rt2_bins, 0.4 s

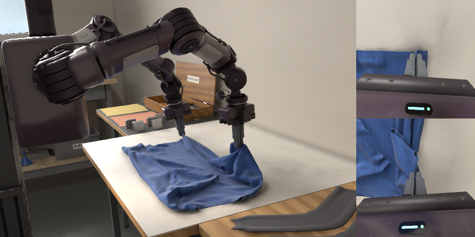R 598 -45 922, 0 0 -100, 97 26 1, 2. L 567 401 862, 15 1 -99, 99 -7 15, 3. Base. Camera 9 -1168 1307, 32 92 -22, 94 -34 -8

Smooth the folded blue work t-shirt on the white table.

0 129 127 131 128 128 127 255 129 129 129 128 127 129 241 128 128 128
